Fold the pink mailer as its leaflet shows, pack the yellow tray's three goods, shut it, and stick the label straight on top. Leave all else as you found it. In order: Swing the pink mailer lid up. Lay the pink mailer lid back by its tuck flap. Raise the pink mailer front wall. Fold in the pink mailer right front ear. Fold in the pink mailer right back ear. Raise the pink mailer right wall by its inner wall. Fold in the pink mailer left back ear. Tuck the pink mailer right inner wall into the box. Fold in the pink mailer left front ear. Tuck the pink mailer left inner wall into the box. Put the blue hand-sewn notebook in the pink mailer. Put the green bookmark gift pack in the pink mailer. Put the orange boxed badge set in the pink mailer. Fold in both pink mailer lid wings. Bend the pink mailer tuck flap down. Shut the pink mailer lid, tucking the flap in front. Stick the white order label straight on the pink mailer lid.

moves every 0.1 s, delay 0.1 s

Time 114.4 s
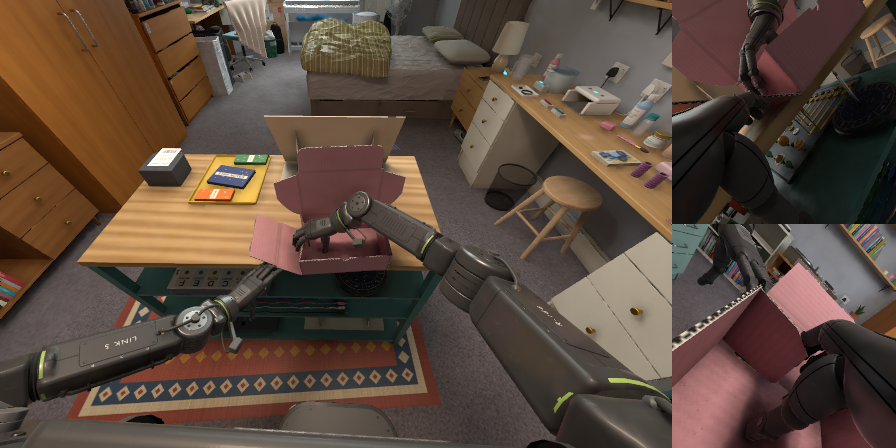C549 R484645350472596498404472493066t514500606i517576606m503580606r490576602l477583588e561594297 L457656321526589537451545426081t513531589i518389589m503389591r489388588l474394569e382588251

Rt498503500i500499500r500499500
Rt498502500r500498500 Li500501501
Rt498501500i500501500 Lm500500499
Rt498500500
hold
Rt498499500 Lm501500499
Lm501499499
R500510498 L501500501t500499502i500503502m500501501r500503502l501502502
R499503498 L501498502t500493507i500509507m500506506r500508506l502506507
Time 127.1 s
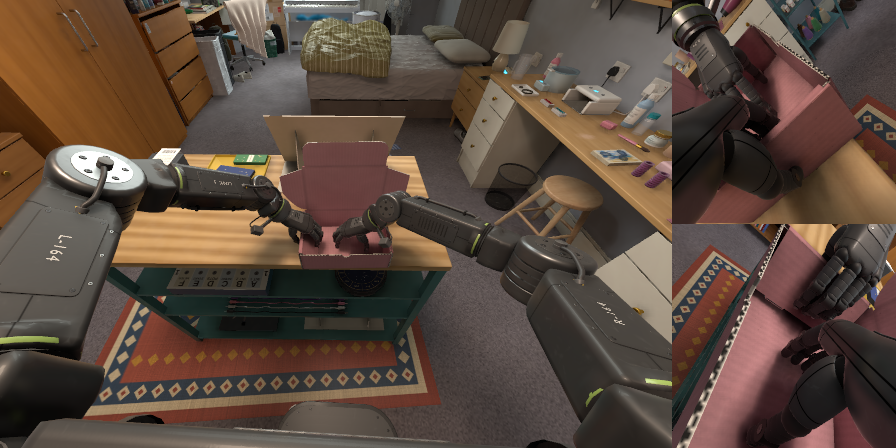C549 R513648353503600500403503524073t513496604i518582606m503582605r490582602l477582589e582586296 L479644353501600501400501504033t513473603i518427605m503427605r490429602l477425592e422556309

Rm498509501 Lt501491498m500504500r500502500
Lt501490497i500507500r500502500
Lt501489497i500507500m500503500r500502500
Lt501488496i500508500m500504500r500502500
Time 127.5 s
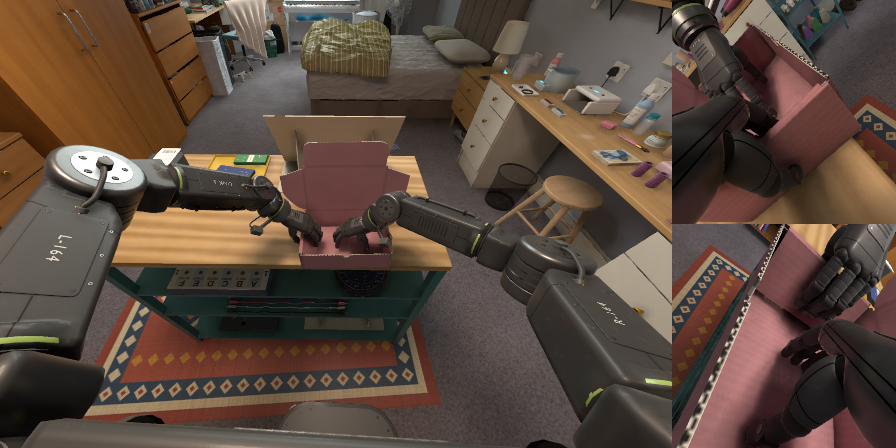C549 R513648353503600500403503524073t513496604i518582606m503582605r490582602l477582589e582586296 L479644354501600501400501504029t513471603i517429605m503429605r490431602l477425592e422556309

Lt501487495i500508499m500504499r500503500
Rm499510501 Lt501485494i500508499
Lt501484494i500508499m500503500r500503500
Lt502483493i500508499m500504500r500503499
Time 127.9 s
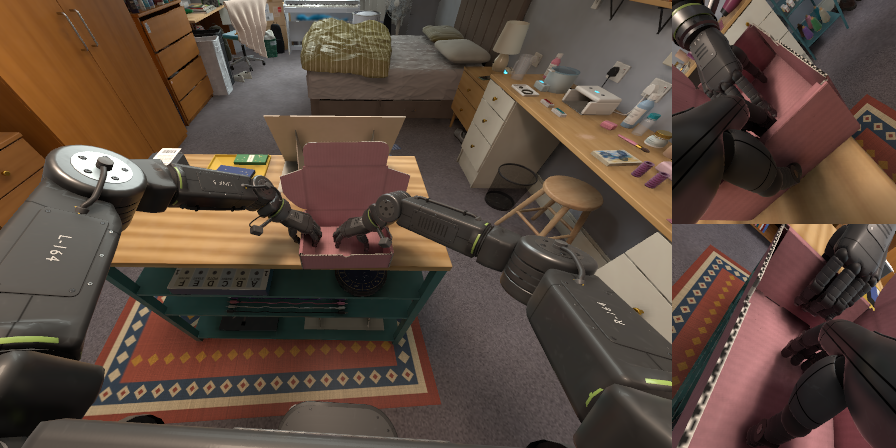C549 R513648353503600500403503524073t513496604i518582606m503581605r490582602l477582589e582586296 L479644354501600501400501504023t513469603i518434605m503433605r490434602l477425592e422556309

Lt502482493r500503499
Rm499511500 Lt502481492i500509499m500504499r500503500
Lt502479491m500504499l500501500
L503500500t502478490i499510498m500505499r500502500
L504500500t502477489i499511498r500503499
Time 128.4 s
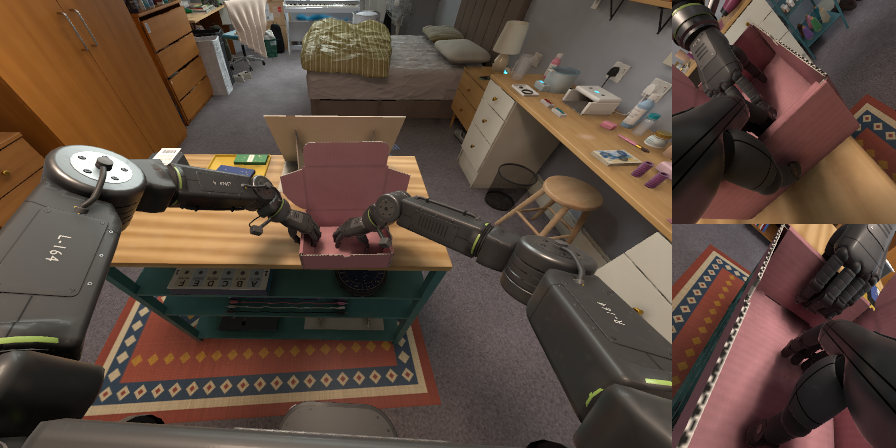C549 R513648353504600500403503524073t513496604i518582606m503582605r490582602l477582589e582586296 L479644354501600501400501504020t513468603i518435605m503436605r490437602l477426592e422556308

Lt503476488l500501500
Rm499511501 Lt503475487i500511498r500503500
Lt503473486i500512498m500505499
Rm499512501 Ll500501500
Lt503472485r500504499
Lt504470483i500513497l500501500
Lm500505499l500501500
Lt504469482i499514497
